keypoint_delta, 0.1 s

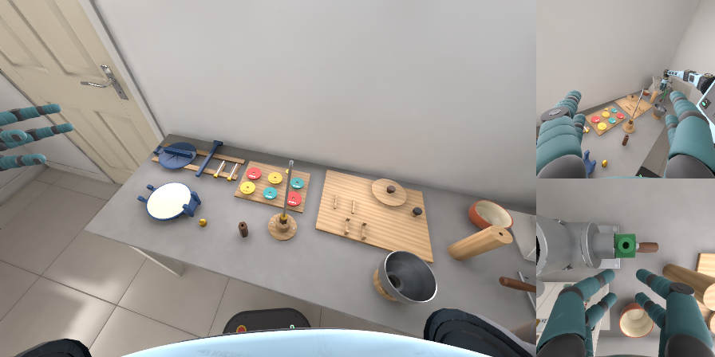R 743 489 144, -4 99 -15, -96 0 27, 27, tips 18 -22 131, 19 21 131, -19 21 131, -19 -21 131. L -370 215 262, 91 7 40, 40 -26 -88, 112, tips 19 66 131, 19 -66 131, -19 -66 131, -19 66 131. Base. Camera 1446, 0 79 61, 100 0 0

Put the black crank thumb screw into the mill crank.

R488497511496500506503499498t500502499i500496499m500497499r500504499 L500500500 B500500500
